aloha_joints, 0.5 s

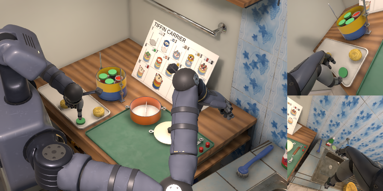R joints 84 46 -53 104 -117 99 -134, 569 -228 392, 0 0 -100, 100 0 0, 96, tips 15 -12 123, 21 106 124, 4 106 125, -13 107 122, -28 104 102. L joints 47 72 -85 134 32 -104 142, 335 371 60, 0 2 -100, -25 -97 -2, 32, tips 15 -15 124, 15 -79 125, 6 -44 74, -10 -40 66, -22 -39 59. Torso joints 711. Base. Camera -93 -1064 1332, 36 69 -63, 88 -47 -1
[0.825, 1.259, -1.491, 2.331, 0.554, -1.814, 2.477, 0.33, 0.015, -0.015, 0.124, 0.015, -0.079, 0.125, 0.006, -0.044, 0.074, -0.010, -0.040, 0.066, -0.022, -0.039, 0.059, 1.471, 0.809, -0.929, 1.820, -2.035, 1.732, -2.332, 1.00, 0.015, -0.012, 0.123, 0.021, 0.106, 0.124, 0.004, 0.106, 0.125, -0.013, 0.107, 0.122, -0.028, 0.104, 0.102, 0.711, 0.000, 0.000, 0.000]

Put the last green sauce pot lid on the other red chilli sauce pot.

[0.799, 1.247, -1.509, 2.316, 0.503, -1.776, 2.466, 0.33, 0.015, -0.014, 0.124, 0.015, -0.079, 0.125, 0.006, -0.044, 0.074, -0.010, -0.040, 0.066, -0.021, -0.039, 0.059, 1.471, 0.808, -0.930, 1.820, -2.036, 1.732, -2.332, 1.00, 0.015, -0.012, 0.123, 0.021, 0.106, 0.124, 0.004, 0.106, 0.125, -0.013, 0.107, 0.122, -0.028, 0.104, 0.102, 0.711, 0.000, 0.000, 0.000]
